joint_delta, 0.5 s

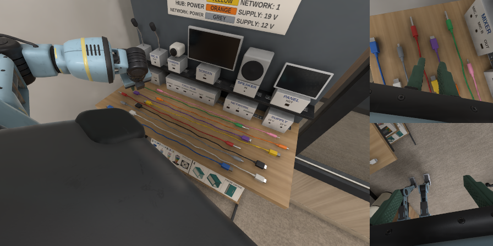R joints 153 56 -103 113 114 -98 56, 433 -276 307, 0 0 -100, 0 -100 0, 110. L joints 127 87 -113 110 51 -84 105, 425 612 94, 13 56 -82, 97 -23 0, 24. Torso joints 392. Base. Head 44 50. Camera 174 54 511, 46 45 -77, 70 -71 0

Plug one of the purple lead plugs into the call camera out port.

R501500501500501499500500 L489395460300579494611500 B500500500 E499500
